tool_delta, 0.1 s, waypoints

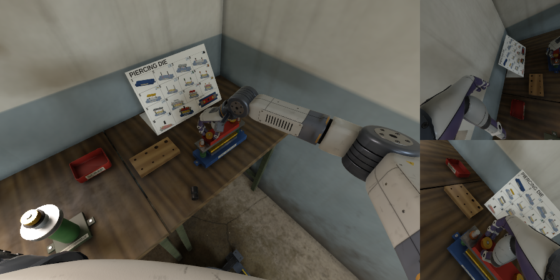R -1 528 464, 0 100 2, -84 -1 55, 31, tips 15 23 125, 24 70 125, 6 70 126, -10 40 64, -21 40 56. L -461 138 308, 0 100 0, -16 0 -99, 96, tips 15 12 123, 21 -106 124, 4 -106 125, -13 -107 122, -28 -104 102. Base. Head 9 51. Camera 1517, 0 77 63, 100 0 0

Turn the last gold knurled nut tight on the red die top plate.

R501502502499500466499t500500500i500500500m500499500r500500502l500500502 L500501500 B500500500 E499500
